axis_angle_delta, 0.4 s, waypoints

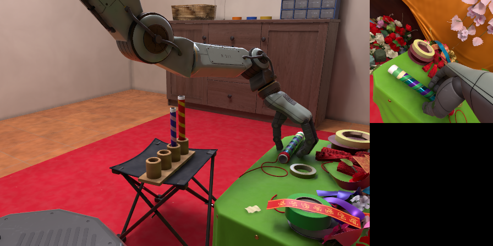R 730 170 430, 0 0 -100, 74 -67 0, 42, tips 20 26 149, 27 87 150, 5 87 150, -16 88 145. Camera 285 -566 765, 17 93 -31, 98 -18 0

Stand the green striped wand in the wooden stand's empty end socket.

gripper: 2.9; thumb: 0.0 0.6 0.0; index: 0.0 -1.0 0.0; middle: 0.0 -0.8 0.0; ring: 0.0 -0.8 0.0
